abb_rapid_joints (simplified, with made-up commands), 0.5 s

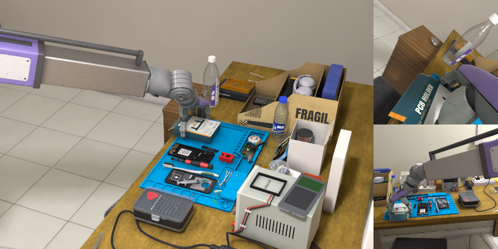R joints 64 73 247 35 -54 -68, 462 -638 24, -1 0 -100, 98 -22 -1, 89, tips 15 -8 122, 21 99 121, 4 93 123, -12 93 119, -28 93 103. Torso joints 597. Camera -850 -868 881, 83 15 -54, 18 -98 0
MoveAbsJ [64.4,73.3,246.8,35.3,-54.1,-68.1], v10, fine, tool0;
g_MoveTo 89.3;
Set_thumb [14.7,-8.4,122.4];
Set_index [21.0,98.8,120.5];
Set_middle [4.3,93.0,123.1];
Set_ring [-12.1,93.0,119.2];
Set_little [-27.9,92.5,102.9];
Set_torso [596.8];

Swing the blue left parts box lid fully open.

MoveAbsJ [64.3,73.2,245.7,35.4,-54.1,-68.2], v10, fine, tool0;
g_MoveTo 92.3;
Set_thumb [15.0,-10.6,121.2];
Set_index [21.0,99.8,120.5];
Set_middle [4.3,94.0,123.1];
Set_ring [-12.1,95.2,119.1];
Set_little [-28.0,93.5,102.9];
